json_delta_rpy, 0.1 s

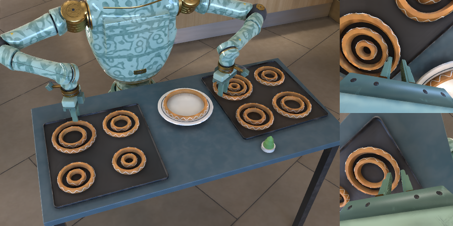R 357 -320 50, 0 0 -100, -94 35 0, 24. L 386 309 32, 0 0 -100, 50 -86 0, 24. Base. Camera 1516 -326 1084, -69 24 -68, 32 95 0

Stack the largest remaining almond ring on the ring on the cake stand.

{"left": {"position": {"x": 0.2, "y": 0.0, "z": -3.5}}}
